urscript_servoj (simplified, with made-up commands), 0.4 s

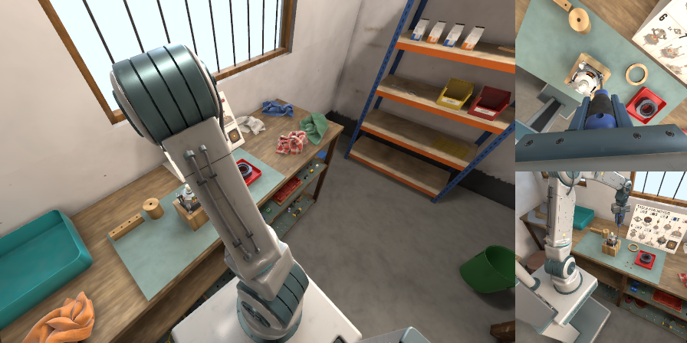R joints -15 22 -25 100 11 60 118, 550 -35 292, 1 1 -100, 75 -67 0, 31. Torso joints 589. Base. Camera -15 100 780, 53 -43 -73, -63 -77 0
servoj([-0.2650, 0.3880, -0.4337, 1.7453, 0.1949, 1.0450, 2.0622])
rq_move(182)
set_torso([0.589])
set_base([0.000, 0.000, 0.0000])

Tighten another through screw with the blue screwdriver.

servoj([-0.2270, 0.3787, -0.3892, 1.7319, 0.1707, 1.0649, 1.9782])
rq_move(206)
set_base([0.000, 0.000, 0.0001])
